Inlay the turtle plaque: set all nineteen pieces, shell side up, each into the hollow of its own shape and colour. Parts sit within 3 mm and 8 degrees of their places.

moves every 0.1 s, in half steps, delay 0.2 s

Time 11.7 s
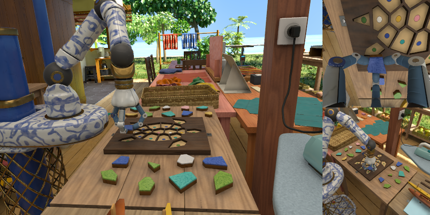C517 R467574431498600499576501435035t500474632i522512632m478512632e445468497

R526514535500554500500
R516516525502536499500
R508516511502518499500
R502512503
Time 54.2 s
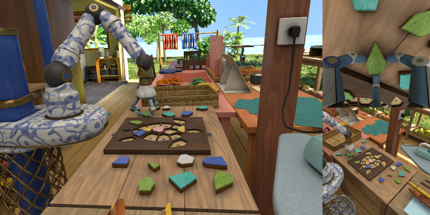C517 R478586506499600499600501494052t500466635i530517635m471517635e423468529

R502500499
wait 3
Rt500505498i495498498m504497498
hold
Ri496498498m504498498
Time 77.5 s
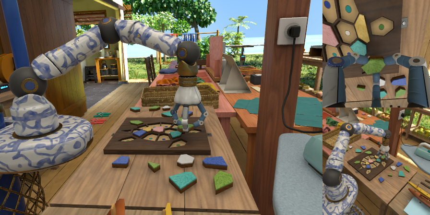C517 R519574433498600499567500426038t500472633i523513632m477514632e451490471

R526516545500530497500
R514516522500514497500
R506512508
R501508502502502499500
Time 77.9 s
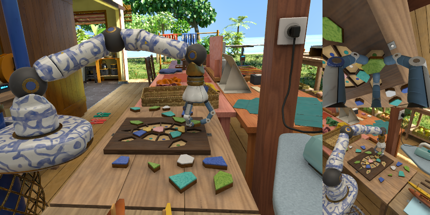C517 R526577447499600499544500410038t500472633i523513632m477514632e453498476

R499504498
hold
hold
hold
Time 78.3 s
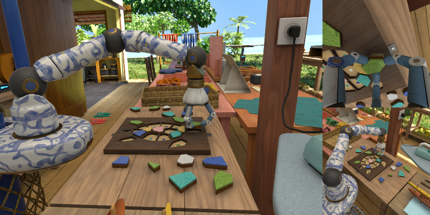C517 R526579448499600500542500409038t500472633i523513632m477514632e453499476

hold
R500508497501500502500
R502516496
R502520496501500502500
R500518500
R500514500
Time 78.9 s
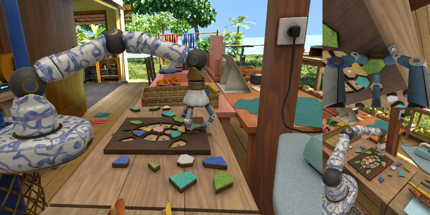C517 R527581447498600500542501409038t500472633i523513632m477514632e454500475

R500510500
hold
hold
Rt500504498i497498499m504497498
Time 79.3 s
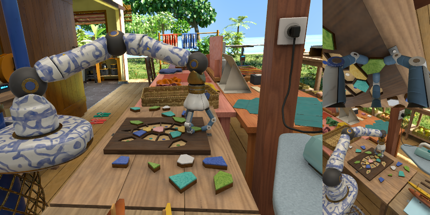C517 R527584447498600500542501409038t500472633i523513632m477514632e455501475

Rt500501499i499499499m501499499
Rt500499500i501500500m499500500
Rt500499500i501501500m499501500
Rt500498500i502501500m498501500
Rt500497500i502501500m498501500
Rt500495502i505503502m495503502
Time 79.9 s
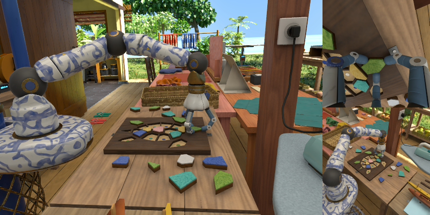C517 R527584447498600500542501409041t500470633i524514632m476514632e454501475

Ri505503503
Ri505503503m496502503
Ri504503503m497502502
Rm497502502
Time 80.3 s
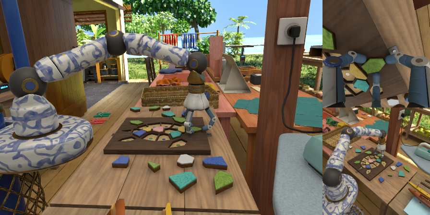C517 R527584447498600500542501409048t500467634i527516633m473516633e454501475

R499500498i504502503
R499492498m497501502
R500482497i504502502
R501472492500496500500t500501500i501501500m500499500
R502468469500486500500i499499499m501499499e505492484
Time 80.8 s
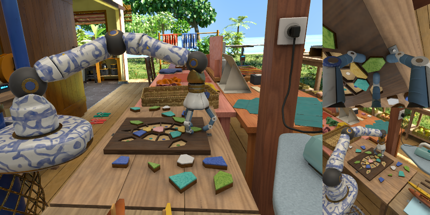C517 R527583447498600500542501409052t500465635i529517635m470518635e454500475

R503470440500476500500i498499499
R506480408500464500500m501500499
R508488384500452500500
R507496370500446500500
